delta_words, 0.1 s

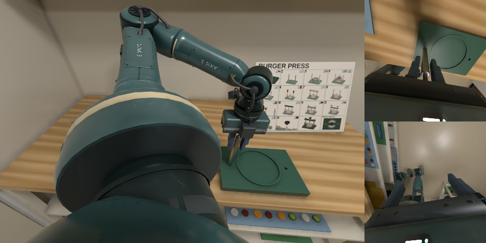R 350 219 -269, 0 100 0, 30 0 -95, 110. L 166 359 319, 1 100 0, 100 -1 -7, 26. Base. Head 72 39. Camera 482, 0 64 77, 100 0 0

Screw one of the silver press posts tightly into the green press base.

R right 0 L right 0 ccw 27 B500500500
